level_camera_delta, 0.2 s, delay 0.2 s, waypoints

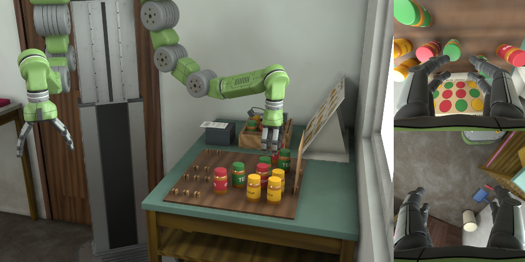R -468 481 1229, 0 100 0, 95 0 30, 126, tips 18 -74 147, 18 74 147, -18 74 147, -18 -74 147. L 255 576 1429, 0 100 1, 37 -1 93, 36, tips 19 26 147, 18 -26 146, -18 -26 146, -18 26 146. Base. Camera 1502, -1 33 94, 100 2 0

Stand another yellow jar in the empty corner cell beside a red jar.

R500500500500500500500 L500499403499498500499t500500500i500501500m500500500r500499500 B500500500
